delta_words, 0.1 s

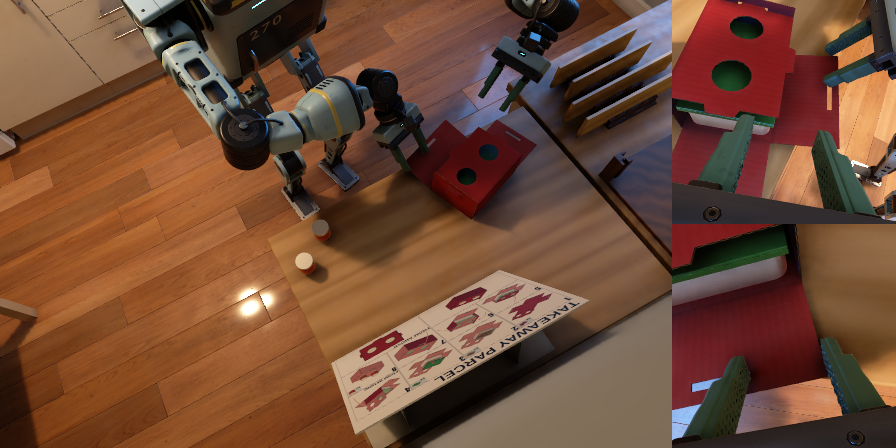R 76 1002 593, 39 84 -38, -70 0 -71, 57. L 254 906 673, -54 63 -55, -71 0 70, 47. Base. Camera 1038, -10 91 39, 99 11 0

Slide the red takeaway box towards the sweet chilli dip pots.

R left 22 near 12 tipaway 0 close 6 L right 0 B500500500
